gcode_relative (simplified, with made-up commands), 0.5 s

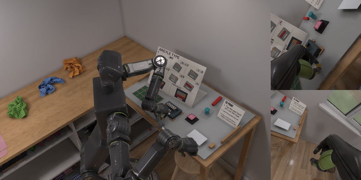R 340 -405 315, 0 -1 -100, 97 26 -1, 5, tips 15 32 124, 15 61 125, 6 43 74, -10 41 66, -21 39 59. L 322 76 47, -5 21 -98, -97 -25 0, 1, tips 15 -36 124, 16 -59 125, 7 -44 66, -9 -41 59, -21 -40 53. Base. Camera 107 -1128 1438, 4 74 -67, 98 -15 -11

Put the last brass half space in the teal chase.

T1 G91 G1 X0.2 Y0.3 Z0.1 A0.0 B0.0 C0.0 S5.2
T2 G91 G1 X56.2 Y26.9 Z35.5 A0.0 B0.0 C12.5 S0.5
T2 M100 (middle) 0.1 -0.1 -1.6
T2 M100 (ring) -0.9 -1.2 -1.0
T2 M100 (little) -0.3 -0.6 -0.9
